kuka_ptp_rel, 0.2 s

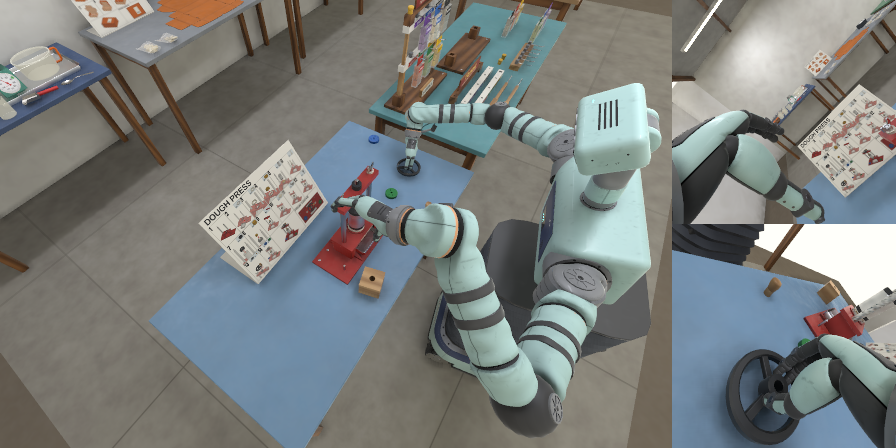R joints 61 60 -48 62 143 -97 -61, 555 -327 41, 0 0 -100, -11 99 0, 20, tips 13 23 104, 18 55 105, 3 55 105. L joints 100 95 -45 103 112 -80 51, 546 312 500, 40 -9 -91, -89 19 -41, 81, tips 13 10 103, 18 -89 104, 3 -89 105. Torso joints 175. Base. Camera 425 638 1019, 25 -49 -83, -92 -39 -5

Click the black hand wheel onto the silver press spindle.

R: PTP_REL {A1 0.47, A2 1.71, A3 0.40, A4 2.98, A5 -1.91, A6 4.84, A7 5.97}
R: GRIP(5.2)
R: SET_thumb({thumb_x -0.1, thumb_y 3.7, thumb_z -1.9})
R: SET_index({index_x -0.1, index_y -2.9, index_z -1.0})
R: SET_middle({middle_x -0.3, middle_y -1.1, middle_z -0.1})
L: PTP_REL {A1 -0.03, A2 -0.03, A3 -0.01, A4 0.01, A5 -0.05, A6 0.04, A7 0.01}
L: GRIP(80.5)
